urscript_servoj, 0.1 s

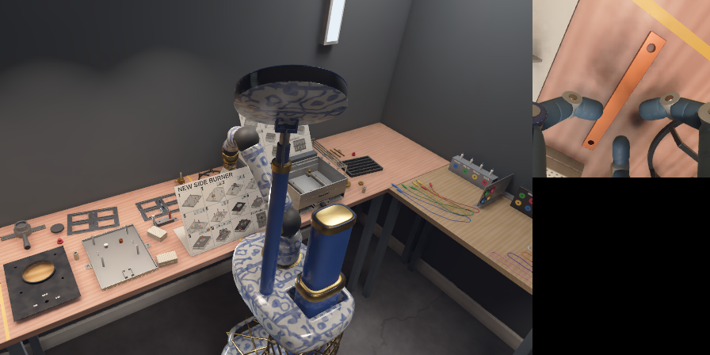R joints -19 37 -29 101 23 49 -24, 530 -22 30, -1 0 -100, 100 5 -1, 39, tips 0 -28 133, 24 14 133, -24 14 133. Torso joints 510. Base. Camera -820 757 1202, 67 -49 -57, -54 -84 8
servoj([-0.3359, 0.6433, -0.5130, 1.7568, 0.4008, 0.8602, -0.4121])
rq_move(184)
set_thumb([0.000, -0.028, 0.133])
set_index([0.024, 0.014, 0.133])
set_middle([-0.024, 0.014, 0.133])
set_torso([0.510])
set_base([0.000, 0.000, 0.0000])

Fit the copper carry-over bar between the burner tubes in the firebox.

servoj([-0.3195, 0.6780, -0.4883, 1.7737, 0.4236, 0.8046, -0.4299])
rq_move(185)
set_thumb([0.000, -0.027, 0.132])
set_base([0.000, 0.000, 0.0002])
